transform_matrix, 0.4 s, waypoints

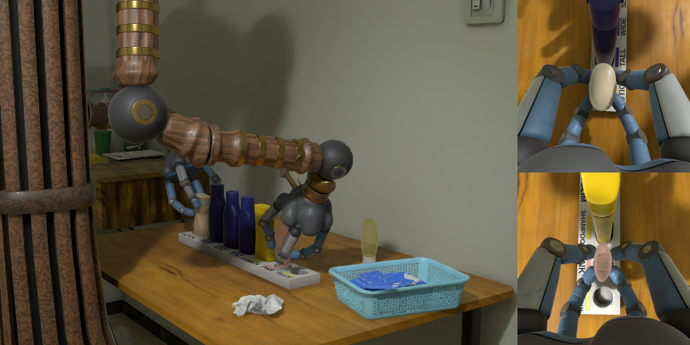R 402 -165 63, -10 60 -80, 78 -45 -44, 33, tips 0 -28 177, 24 2 177, 0 25 177, -27 0 177. L 343 220 98, 12 -62 -77, -60 -67 44, 43, tips 0 32 178, 33 -1 178, 1 -31 178, -27 0 178. Camera -340 -1623 495, 42 90 -15, 91 -42 -1
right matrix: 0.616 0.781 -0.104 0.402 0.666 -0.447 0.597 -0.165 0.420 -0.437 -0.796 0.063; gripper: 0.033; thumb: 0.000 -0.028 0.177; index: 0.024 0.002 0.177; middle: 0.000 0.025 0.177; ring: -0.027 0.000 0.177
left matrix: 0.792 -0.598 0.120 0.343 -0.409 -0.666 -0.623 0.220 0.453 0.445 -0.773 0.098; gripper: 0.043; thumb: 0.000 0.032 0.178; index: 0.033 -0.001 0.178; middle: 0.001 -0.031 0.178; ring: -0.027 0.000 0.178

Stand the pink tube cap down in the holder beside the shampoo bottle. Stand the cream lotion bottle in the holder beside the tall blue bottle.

right matrix: 0.616 0.781 -0.104 0.401 0.666 -0.447 0.597 -0.165 0.420 -0.437 -0.795 0.062; gripper: 0.032; thumb: 0.000 -0.029 0.177; index: 0.026 0.001 0.177; middle: 0.000 0.026 0.177; ring: -0.028 0.000 0.177
left matrix: 0.792 -0.598 0.120 0.343 -0.409 -0.666 -0.624 0.220 0.453 0.445 -0.772 0.097; gripper: 0.042; index: 0.034 -0.001 0.178; middle: 0.001 -0.032 0.178; ring: -0.028 0.000 0.178
